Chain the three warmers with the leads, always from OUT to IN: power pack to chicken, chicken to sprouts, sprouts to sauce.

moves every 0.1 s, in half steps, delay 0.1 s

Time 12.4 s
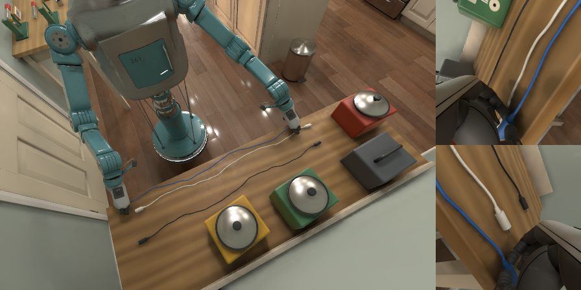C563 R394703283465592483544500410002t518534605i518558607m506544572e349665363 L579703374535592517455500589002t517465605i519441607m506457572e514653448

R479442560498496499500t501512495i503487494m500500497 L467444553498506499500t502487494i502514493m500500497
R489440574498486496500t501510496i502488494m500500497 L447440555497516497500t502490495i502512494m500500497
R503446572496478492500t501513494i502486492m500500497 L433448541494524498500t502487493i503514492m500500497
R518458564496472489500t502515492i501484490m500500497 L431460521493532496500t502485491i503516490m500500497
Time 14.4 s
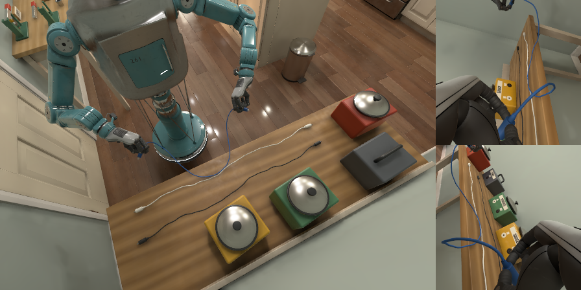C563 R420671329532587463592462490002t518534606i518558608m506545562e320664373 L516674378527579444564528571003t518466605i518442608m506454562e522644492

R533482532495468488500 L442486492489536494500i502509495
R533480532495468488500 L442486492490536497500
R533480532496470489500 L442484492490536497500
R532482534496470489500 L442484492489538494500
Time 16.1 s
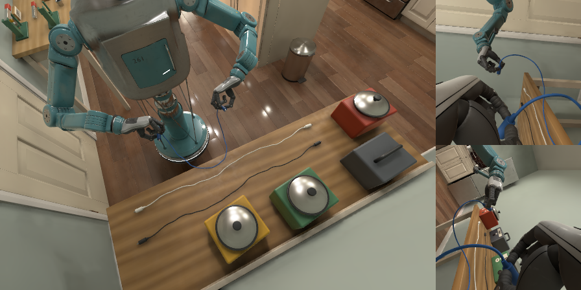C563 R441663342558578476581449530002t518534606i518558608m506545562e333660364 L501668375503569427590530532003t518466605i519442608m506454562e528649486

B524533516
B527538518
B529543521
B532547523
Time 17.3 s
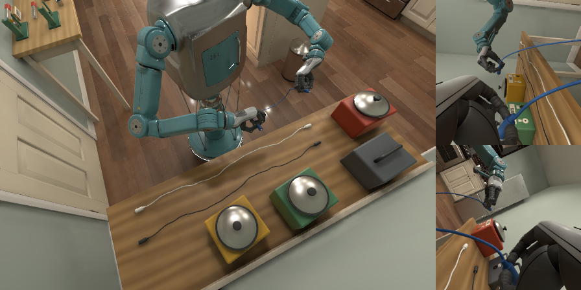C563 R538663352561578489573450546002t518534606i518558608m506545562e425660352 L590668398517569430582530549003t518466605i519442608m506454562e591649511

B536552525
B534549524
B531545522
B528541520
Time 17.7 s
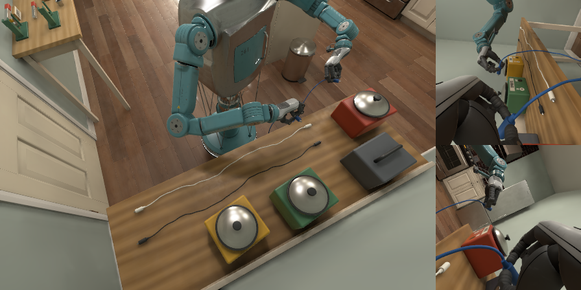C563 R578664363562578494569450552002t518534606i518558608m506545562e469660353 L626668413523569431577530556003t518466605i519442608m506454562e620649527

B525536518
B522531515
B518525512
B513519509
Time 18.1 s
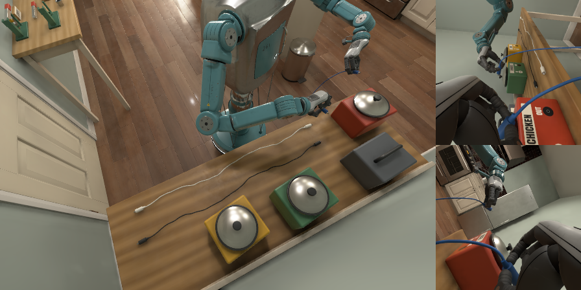C563 R599663370562578497566450555002t518534606i518558608m506545562e487660355 L645668422527569432574530560003t518466605i519442608m506454562e631649535

B509513507
B505507504
hold
hold
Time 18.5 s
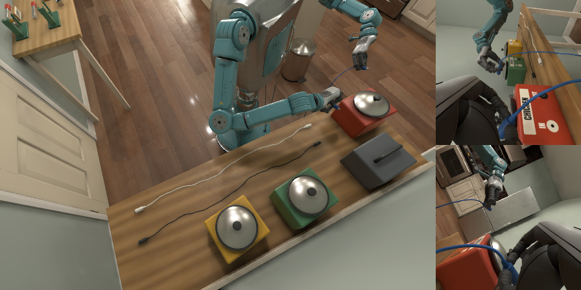C563 R609663374562578498565450557002t518534606i518558608m506545562e497660356 L653668427528569433573530561003t518466605i519442608m506454562e637649539

hold
hold
hold
hold
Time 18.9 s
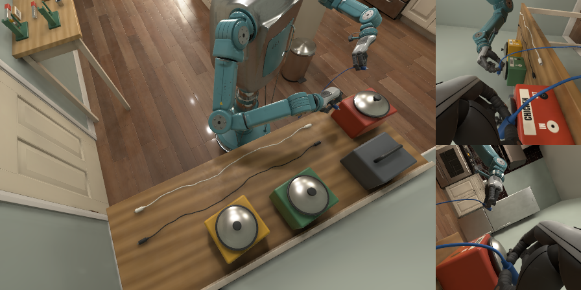C563 R608663374562578498565450557002t518534606i518558608m506545562e497660356 L653668427528569433573530561003t518466605i519442608m506454562e637649539

hold
Rt500508497i502489493m500500501
hold
hold
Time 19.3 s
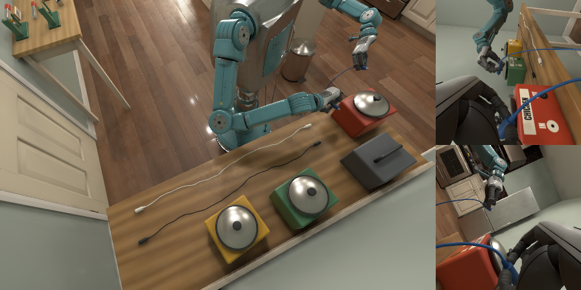C563 R608663374562578498565450557002t518534606i518558608m506545562e497660356 L653668427528569433573530561003t518466605i519442608m506454562e637649539

hold
hold
hold
hold
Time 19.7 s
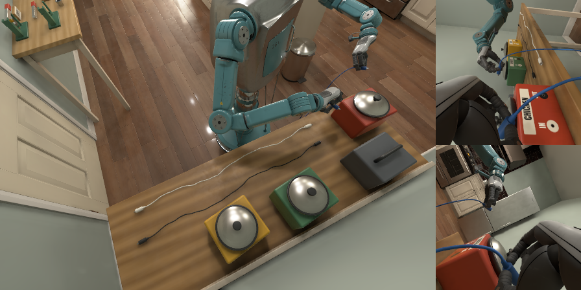C563 R608663374562578498565450557002t517534606i518558608m506545563e497660356 L653668427528569433573530562003t518466605i519442608m506454562e637649539

Lt502491496
hold
hold
hold
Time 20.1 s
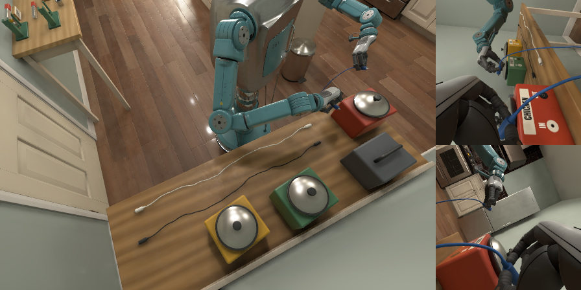C563 R608663374562578498565450557002t517534606i518558608m506545563e497660356 L653668427528569433573530562003t518466606i519442608m506454562e637649539

hold
hold
hold
hold
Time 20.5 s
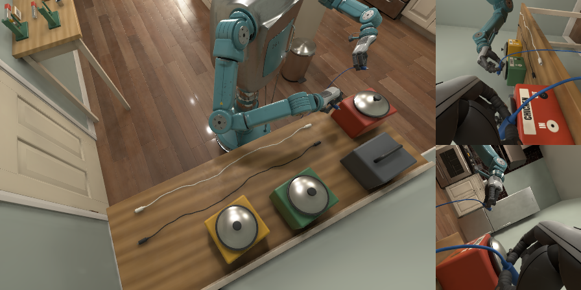C563 R608663374562578498565450557002t517534606i518558608m506545563e497660356 L653668427528569433573530562003t518466606i519442608m506454562e637649539

hold
hold
hold
hold
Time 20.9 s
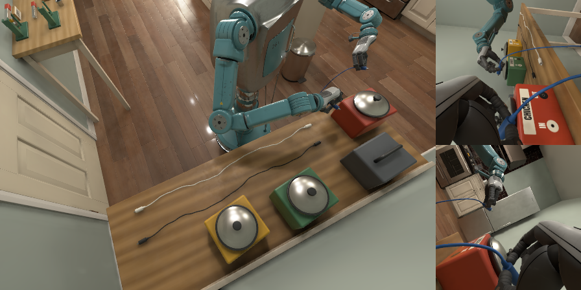C563 R608663374562578498565450557002t517534606i518558608m506545563e497660356 L653668427528569433573530562003t518466606i519442608m506454562e637649539

hold
hold
L499500502
R510506498497506497500 L492502504503504497500
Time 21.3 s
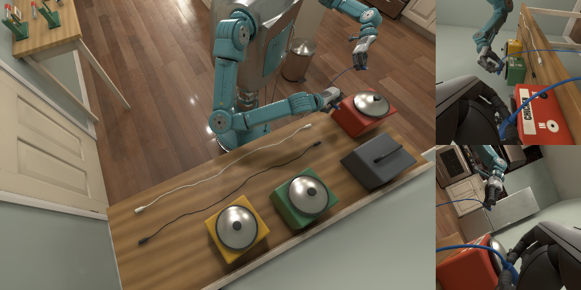C563 R608663374562578498565450557002t517534606i518558608m506545563e497660356 L653668427528569433573530562003t518466606i519442608m506454562e637649539

R519512495494512495500 L485506506508508494500
R529518490491518492500 L478508511512512489500
R537522484488524490500 L474510510514516486500
R540528470486526489500 L474514500515518484500
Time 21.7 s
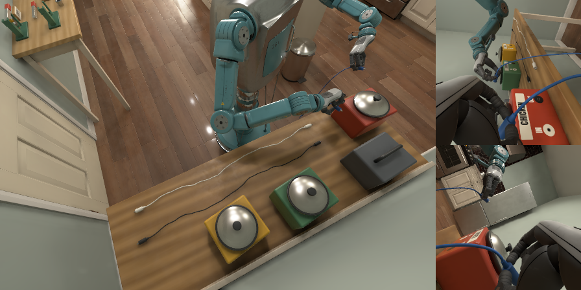C563 R612666372564576490568450554002t517534606i518558608m506545563e499663359 L650669428528571435577524559003t518466606i519442608m506454562e637648539

R540534458488526490500t501511495i503487491 L480514484515518484500
R538536441489522491500t501513494i503486490 L487512469517518486500
R533534434489518491500t502516492i504484488 L495510459515516489500
R525528441491514492500t502515493 L499508460510512490500
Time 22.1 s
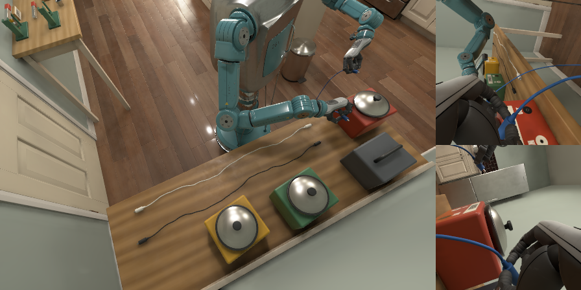C563 R622673361566569471573449545002t517534606i519558607m506545563e504670366 L646673424528575440587506549003t518466606i519442608m506454562e642649529

R518522456493512496500 L498508470506508492500
R510510475i504484489 L499504486504504495500
Rt501510496i502488492m500500499
R500500500t501508497i502490493
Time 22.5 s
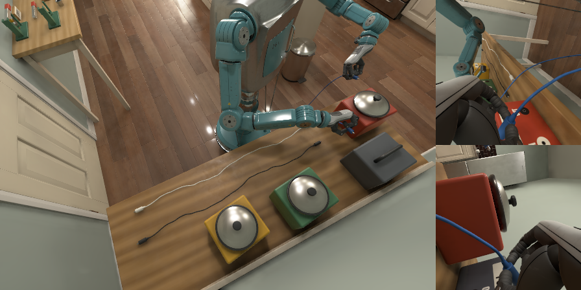C563 R625677353566566464575449542002t517534606i519558607m506545563e506670367 L646674419528577442590500544003t518466606i519442608m506454562e643650523

hold
Ri496491494
hold
hold
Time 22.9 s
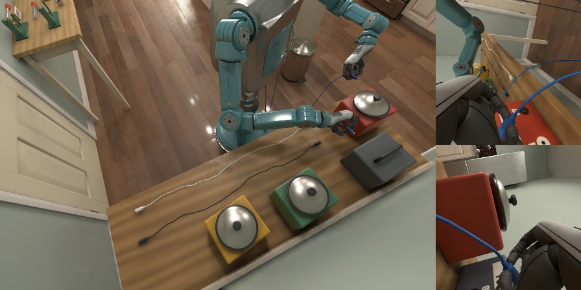C563 R625677353566566463575449542003t517534607i518558607m506545562e506670367 L645674419528577442590500544003t518466606i519442608m506454562e643650523

hold
hold
hold
hold
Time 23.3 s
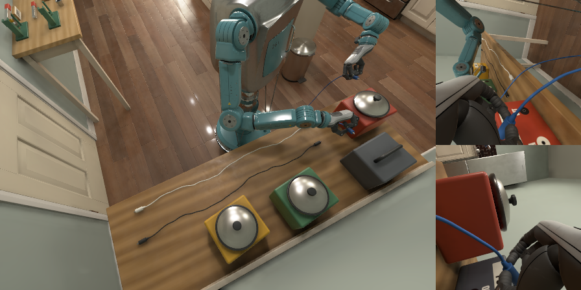C563 R625677353566566464575449542003t517533607i518558607m506545562e506670367 L645674419528577442590500544003t518466606i519442608m506454562e643650523

hold
hold
hold
hold
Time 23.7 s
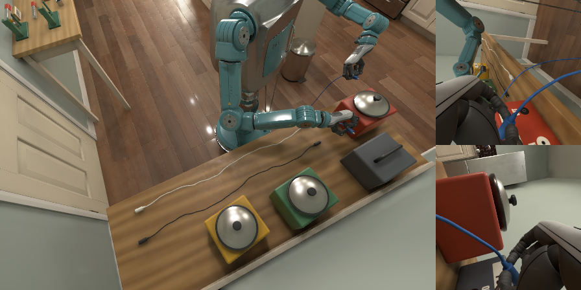C563 R625677353566566464575449542003t517533607i518558607m506545562e506670367 L645674419528577442590500544003t518466606i519442608m506454562e643650523

hold
hold
hold
hold
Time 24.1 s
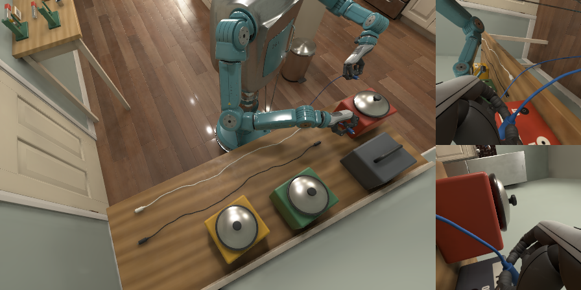C563 R625677353566566464575449542003t517533607i518558607m506545562e506670367 L645674419528577442590500544003t518466606i519442608m506454562e643650523

hold
R506510499507496501500 L502512494507500504500
R511522499514490501500 L505526491515502507500
R517534496522484502500 L506538487522502511500
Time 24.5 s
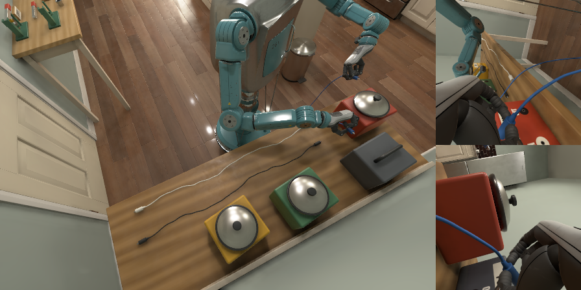C563 R626678353566567467574447542003t517533607i518558607m506545562e507668364 L646676419527579445590500544003t518466606i519442608m506454562e644650520

R519540492527482504500t502510496m500500501e520462457 L506548487527502512500
R520546488529482506500e534482484 L507552485528502513500
R522546492530480504500 L508554484530502514500
R525542492529482503500 L509552479528500513500
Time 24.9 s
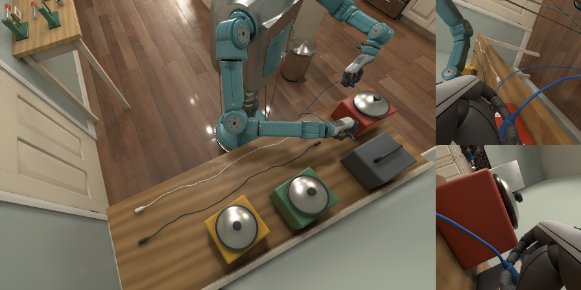C563 R630688352567574489571442541003t518533607i518558607m506545562e513664360 L647686417518590461591500543003t518466606i519442608m506454562e645651509

R526538490524484502500t501512495i502489493 L511546478524500509500i501510494
R523526491516490503500t502514493i503486491 L509534479515500507500
R519516490507496501500t502516492i503485490 L508520481506500502500i502509495
R510508490t502513494i503487492m500500499 L505508488
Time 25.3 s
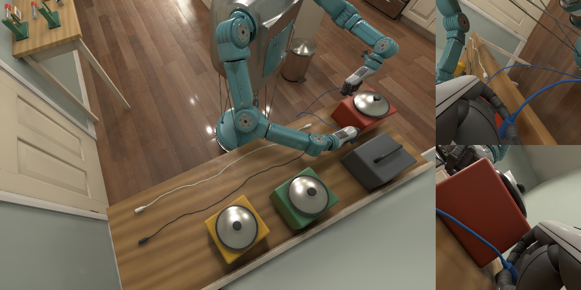C563 R635694351566575506568437538002t518534606i518558607m506545563e523665363 L648695413512596474591500542003t518466606i518442608m506454562e644651499

Rt501509496i502490494
hold
hold
R500500500
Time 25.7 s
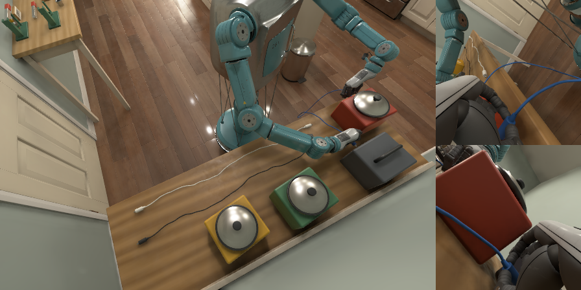C563 R636695350566575507568437538002t518534606i519558607m506545562e525665364 L649696412512596474591500542003t518466606i519442608m506454562e644651497

hold
hold
L501500498
R502500494498504499500 L504500495502500501500
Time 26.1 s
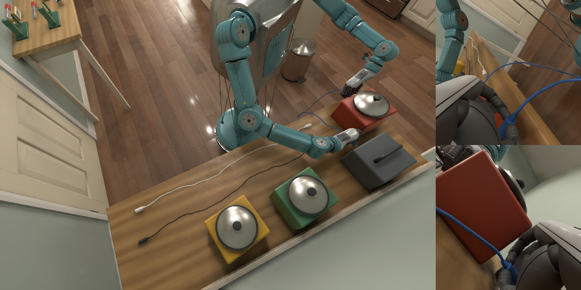C563 R636695350566575507568437538002t518534606i520558607m506545562e525665363 L649696412512596474591500542003t518466606i519442608m506454562e644651497

R506500489496508499500 L505500491502502501500
R506502489494508498500 L505500488
R506500489 L505500488
R503500490497502497500 L506500489
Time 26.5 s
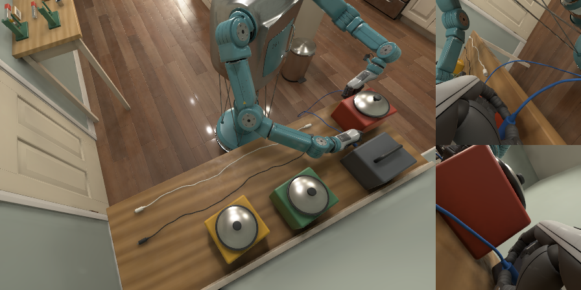C563 R637695348567574502569437537002t518534606i520558607m506545562e525665364 L650696410511596475591500541003t518466606i519442608m506454562e644651495

R502498488497502497500 L506500489
R502502488t501512494i501488493m500500501 Lt501488494i502511493
R502502491500502500500t501514493i502486491 Lt501486493i502513492
R502500491t501516492i502485490 Lt502484492i503515490
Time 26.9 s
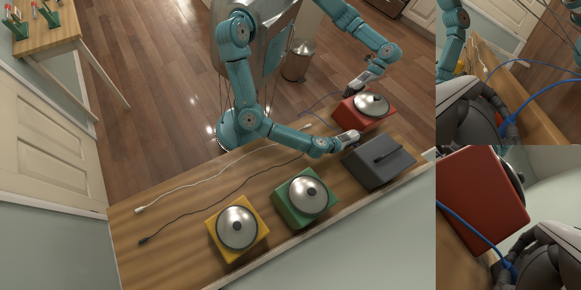C563 R638695348568573501568437537002t519534606i519558607m506545562e526665365 L651696409511596475591500541003t519465605i520442607m506454562e644650493

Rt501518490i503483488 Lt502482490i502517489
Rt502520489i504481487 Lt502480489i501519487
Rt502521488i504480486 Lt502480488i504520486
hold
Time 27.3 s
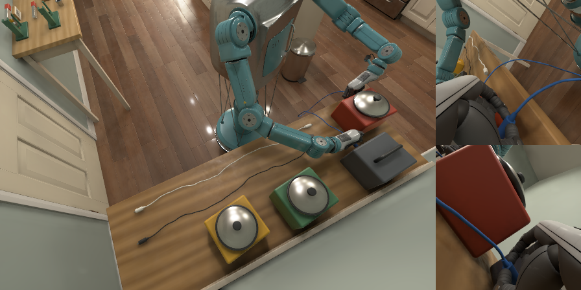C563 R638695348568573501568437537001t519535606i519558607m506545563e526665365 L650696409511596475591500541002t519465605i519442607m506454562e644650493

Rt502520489
hold
R500502490498498499500
R500504490494494498500
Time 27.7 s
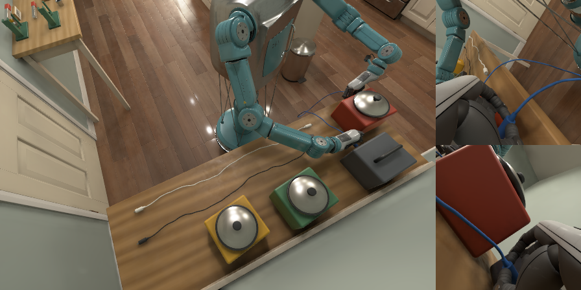C563 R638695348568573501568437537001t519535606i519558607m506545563e526665364 L650696409511596475591500541002t519465605i519442607m506454562e644650493

R504502480
R508500471
R507500469
Rt501520488i504480487
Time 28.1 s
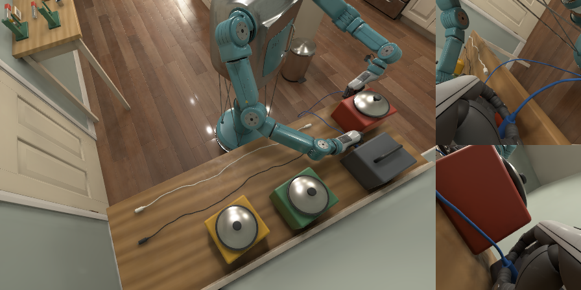C563 R638695346569573501566437541001t521536605i519558607m506545563e529664364 L650696409511596475591500541002t519465605i519442608m506454562e644650493

R502500488
R501500496500502500500
R500502497
L504498495498498499500
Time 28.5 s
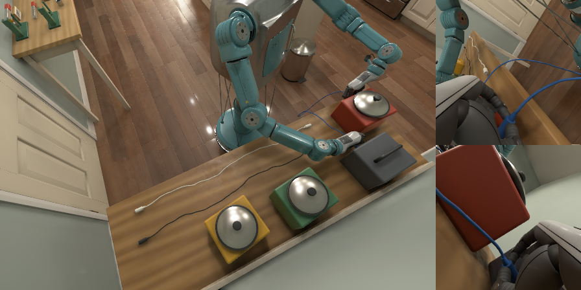C563 R639695346569572500566437541001t520536605i518558608m506545563e529664365 L650696409511596475591500541002t519465605i519442607m506454562e644650493

hold
hold
R498500499 L504498495500500500500
R497502500t500515492i504484490 L504498493500502500500
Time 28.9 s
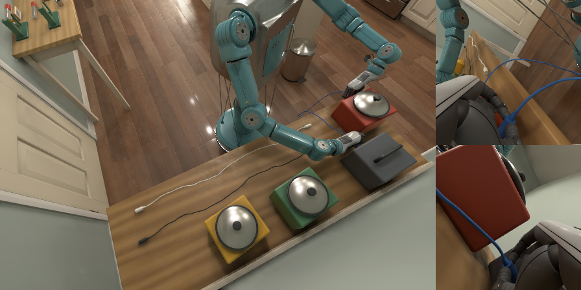C563 R638695346569572500566437541001t520536605i518559608m506545563e528664365 L650696409512596475591500541002t519465605i519442607m506454562e644650493

R498502499t500505497i501494497 L508498484
R500502497t500499500i500499500 L515496476
Rt501499500i500501500 L513496477
Rt501499500i500501500
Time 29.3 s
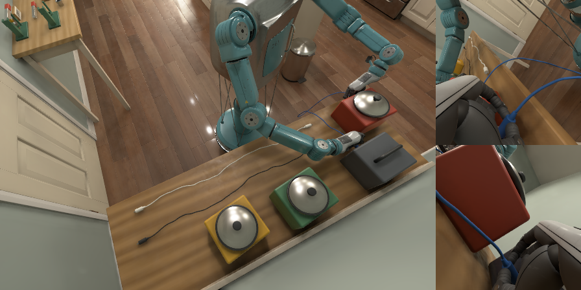C563 R638695346569573500566437541003t520534606i518560609m506545563e528664365 L651696407511596475592500540002t520464605i519442607m506454562e644650491

Rt501498500i500502499 L505496491
Rt499494501i499506499m500499502 L501498498
Rt498490501i499509499m500499506
Rt497493501m500498507 L498498499
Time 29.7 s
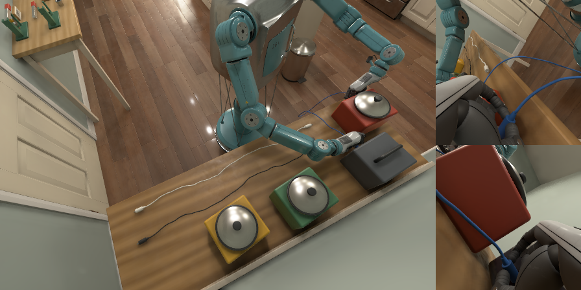C563 R638696345569573500566437541012t519528607i517566608m506544565e528664365 L652696407512596474591500541002t519465605i518442607m506454562e644650491

Rt498497500i500503500m500499507
Rm500500506
Ri500499500
R498498499
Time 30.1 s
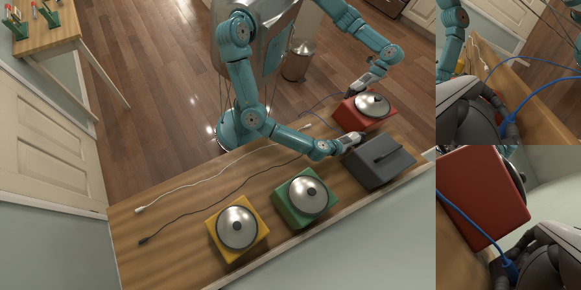C563 R638696345569573500566437541016t518525607i517569608m506543573e528664365 L652696407512596475591500541002t519465605i518442608m506454562e644650491

R490486497 L499498502
R475472495m500500501 L497498503t501484491i503517490
R458456491500502500500e443494472 L499498502t500493497i501507497
R446446487500506500500e425488465 L500500500t500501500i499500500
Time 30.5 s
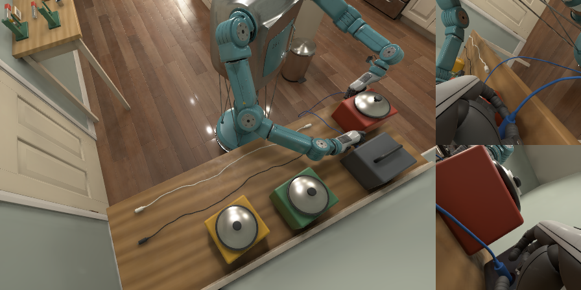C563 R634690344569573500567437540016t518525607i517569607m506543574e521664361 L652696407511596474591500541002t519465606i519441608m506454562e644650491

R435446478498514499500e413484467 L501500498i499499500
R428452472498522499500 Lt500502500i500498500
R423456465498530499500 Lt500503500i500498499
R420458463496534499500 L500498500t500505501i500495499m500500501
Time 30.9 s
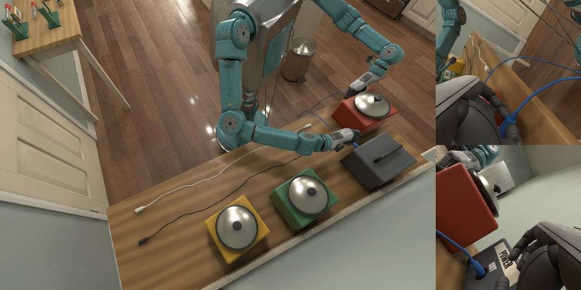C563 R619679338568573488572438530015t518525607i517569607m506543574e501659354 L652696407512596474591500541006t519468606i518439608m506454562e644650491

R421458464496532499500e406456485 L498486506t499509501i499492499m500501505
R426458468497530497500e425490513 L494472511t498506501m500501506
R429458467500532497500e439522540 L495454516498498499500t498503500m500502508
R422460462498534499500e447538555 L494436521494496498500i500499501m500501507
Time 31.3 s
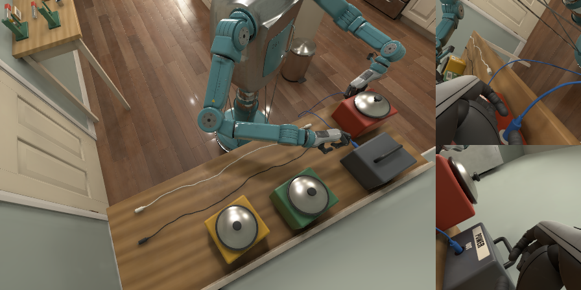C563 R602670330564571471576437515015t518525607i517569607m506543574e484655356 L651690409512596474591500541017t518475607i517431607m506456568e645648494

R418458458496538499500e455540561 L498426522489494494500
R416458457496538499500e463538560 L505426519482490490500m500500503
R416458454496538499500 L511428515476486485500
R416460454497538500500 L514434511474486484500
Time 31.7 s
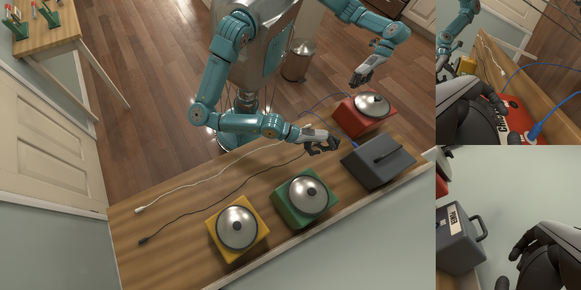C563 R584661320555569453577436496015t518525607i517569607m506543574e475662368 L652674412522591464588498548016t517475607i517431608m506457574e648646505

R417460456497538500500 L515436510474486484500
R419460457496538499500 L515436507471484484500
R428464462497534500500 L515436507471484484500
R443472469497528500500 L515438510474484484500
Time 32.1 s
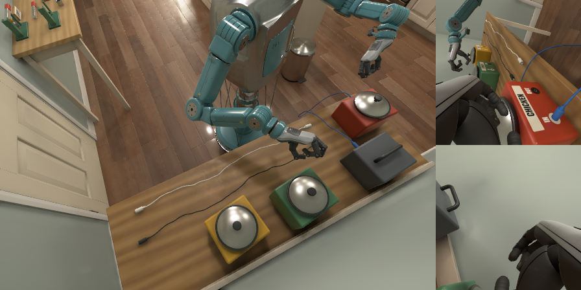C563 R567652311541568439573436478015t518525607i517569607m506543574e472666376 L656660414537578450581499558016t517475607i517431608m506457574e648644514

R462484480499518502500 L514446509476486485500
L511458506480490489500
L507472504488494493500
hold
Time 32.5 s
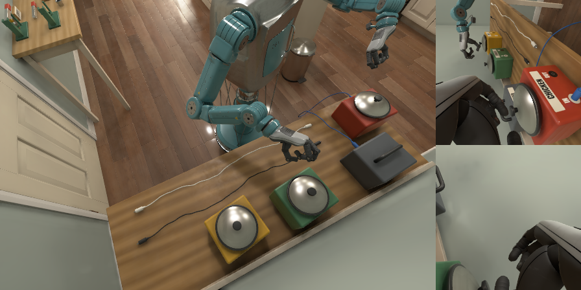C563 R562650308536567435572436473015t518525607i517569607m506543574e472667377 L658650415547568444577500564016t517475607i517431608m506457574e648644520

hold
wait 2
B499498499
B497492496
R498500499 B493480490
